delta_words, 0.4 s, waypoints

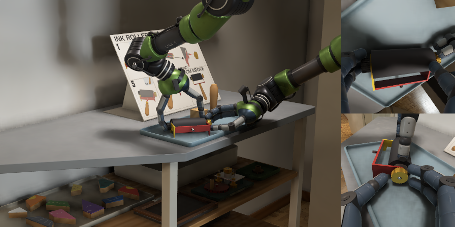R 128 444 1635, -94 28 -20, -26 -21 94, 30, tips 0 -24 146, 12 23 147, -12 24 146. L 41 429 1621, 26 96 6, 95 -27 18, 98, tips 0 57 145, 12 -56 147, -12 -60 146. Base. Camera 473, 0 25 97, 100 -1 0

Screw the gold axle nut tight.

R left 2 down 1 close 16t500509500i500491500m500493500 L right 8 down 15 near 2 tipnear 1 tipleft 1 close 15t500470500i500500500m500546497 B500500500
